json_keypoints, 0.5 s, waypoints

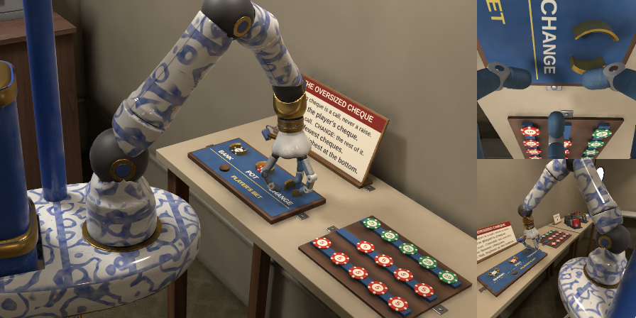R 478 103 45, 7 -18 -98, 98 -17 10, 52, tips 0 -34 135, 30 17 135, -29 17 135. Base. Camera -102 -1145 912, 29 82 -50, 95 -30 5
{"arm": {"points": [470.2, 124.6, 162.7, 442.7, 108.8, 41.5, 513.3, 96.7, 48.5], "thumb": [0.0, -34.3, 135.3], "index": [29.5, 17.4, 135.1], "middle": [-29.0, 16.6, 135.0]}, "base": [0.0, 0.0, 0.000]}

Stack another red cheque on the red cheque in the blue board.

{"arm": {"points": [479.9, -40.2, 154.0, 452.1, -54.5, 32.7, 521.6, -71.0, 40.0], "thumb": [0.0, -34.4, 135.4], "index": [29.6, 17.1, 134.7], "middle": [-28.7, 17.2, 134.6]}}
